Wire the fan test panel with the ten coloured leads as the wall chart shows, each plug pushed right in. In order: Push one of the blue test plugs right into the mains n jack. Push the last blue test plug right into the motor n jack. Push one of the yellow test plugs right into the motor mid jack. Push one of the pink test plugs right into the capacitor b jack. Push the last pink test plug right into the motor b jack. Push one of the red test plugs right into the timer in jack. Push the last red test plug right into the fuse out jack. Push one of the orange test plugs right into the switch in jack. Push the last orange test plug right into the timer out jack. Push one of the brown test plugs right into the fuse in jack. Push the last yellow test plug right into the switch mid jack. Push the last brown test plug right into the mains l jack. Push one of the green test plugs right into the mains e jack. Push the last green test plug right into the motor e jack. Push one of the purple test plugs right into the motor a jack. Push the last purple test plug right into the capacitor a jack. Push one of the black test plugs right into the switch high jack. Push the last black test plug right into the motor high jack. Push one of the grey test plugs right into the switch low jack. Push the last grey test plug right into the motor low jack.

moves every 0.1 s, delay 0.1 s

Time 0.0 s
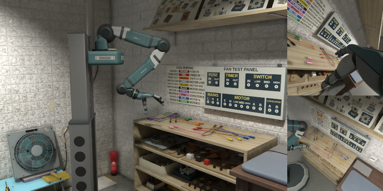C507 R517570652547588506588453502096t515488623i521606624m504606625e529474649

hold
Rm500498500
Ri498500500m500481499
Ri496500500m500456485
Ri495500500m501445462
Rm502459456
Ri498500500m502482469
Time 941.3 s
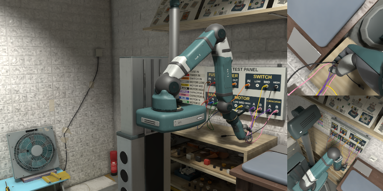C507 R641594583579528555489594467007t515530624i515561626m506543572e585466560

Ri500501500
R498500498
R494501493497500503500
R489502488495499506500
R487502487495499507500
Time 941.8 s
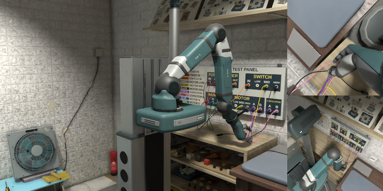C507 R640595582578530554487593466013t515527624i515566625m506544574e584466560

R489502489496499506500
R495501494
R499500498
hold
hold
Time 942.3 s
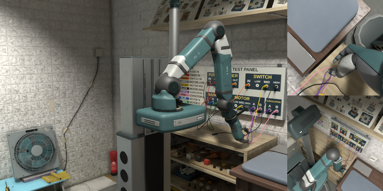C507 R635596578575540553481590460013t515527624i515566625m506544574e582463558

hold
hold
hold
hold
hold
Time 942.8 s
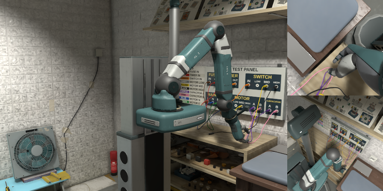C507 R635596578575539553481590460013t515527624i515566625m506544574e582463558

hold
hold
hold
hold
hold
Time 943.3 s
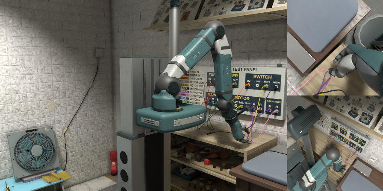C507 R635596578575539553481590460013t515527624i515566625m506544574e582463558

hold
hold
hold
hold
hold
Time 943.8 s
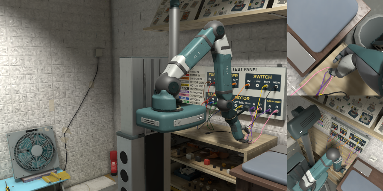C507 R635596578575539553481590460013t515527624i515566625m506544574e582463558

hold
hold
hold
hold
hold
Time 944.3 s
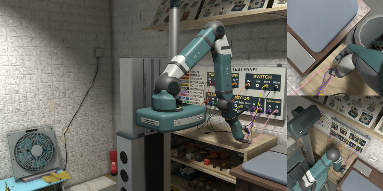C507 R635596578575539553481590460013t515527624i515566625m506544574e582463558

hold
hold
hold
hold
hold
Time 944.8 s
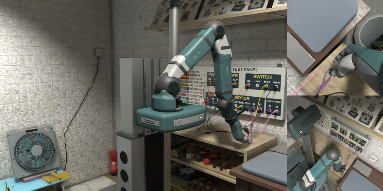C507 R635596578575539553481590460013t515527624i515566625m506544574e582463558

hold
hold
hold
hold
hold
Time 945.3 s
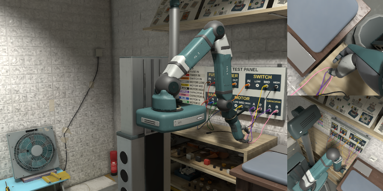C507 R635596578575539553481590460013t515527624i515566625m506544574e582463558

hold
hold
hold
hold
hold
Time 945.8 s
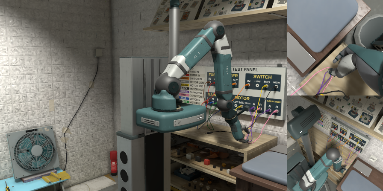C507 R635596578575539553481590460013t515527624i515566625m506544574e582463558

hold
hold
hold
hold
hold
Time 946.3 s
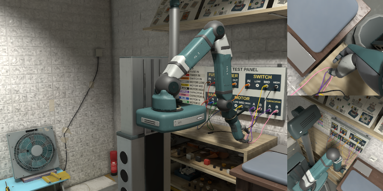C507 R635596578575539553481590460013t515527624i515566625m506544574e582463558

hold
hold
hold
hold
hold
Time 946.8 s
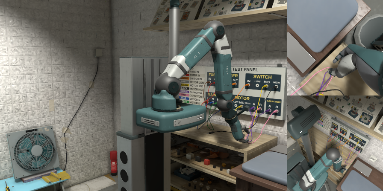C507 R635596578575539553481590460013t515527624i515566625m506544574e582463558

hold
hold
hold
hold
hold
